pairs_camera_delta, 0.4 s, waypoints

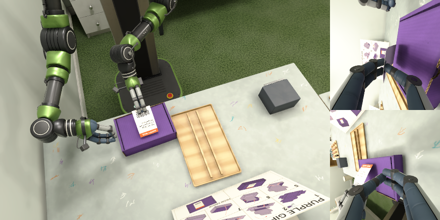R -205 103 918, 69 32 65, -70 54 48, 0, tips 0 -6 145, 12 3 146, -12 3 146. L -93 0 953, 34 91 -22, -1 24 97, 0, tips 0 6 144, 12 -6 146, -12 -7 146. Base. Camera 974, -8 -47 -88

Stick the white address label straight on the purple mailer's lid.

R: position x=+0 y=+0 z=+0 grip=+1 thumb thumb_x=+0 thumb_y=+2 thumb_z=-1 index index_x=+0 index_y=-2 index_z=-1 middle middle_x=+0 middle_y=-2 middle_z=-1 | L: position x=-16 y=+4 z=+0 rotation rx=+0.2 ry=+0.0 rz=+0.3 thumb thumb_x=+0 thumb_y=-12 thumb_z=-5 index index_x=+0 index_y=+13 index_z=-6 middle middle_x=+0 middle_y=+13 middle_z=-6 | base forward=+0 left=+0 turn_left=+0.0
